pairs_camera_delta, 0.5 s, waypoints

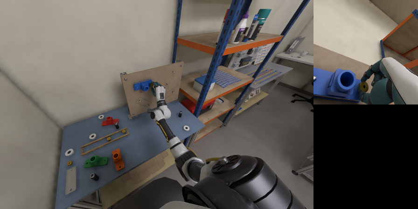R -33 -136 744, -49 -59 64, 27 -81 -53, 9, tips 10 30 124, 21 63 126, 7 44 74, -10 41 65, -21 40 59. Base. Head -30 42. Camera 1544, 0 -74 -67

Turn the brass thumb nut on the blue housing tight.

position x=+0 y=+1 z=+0 grip=+7 thumb thumb_x=+6 thumb_y=-5 thumb_z=+0 index index_x=-5 index_y=+6 index_z=+0 middle middle_x=+0 middle_y=+0 middle_z=-1 ring ring_x=+0 ring_y=+0 ring_z=+0 little little_x=+0 little_y=+0 little_z=-1 | base forward=+0 left=+0 turn_left=+0.0
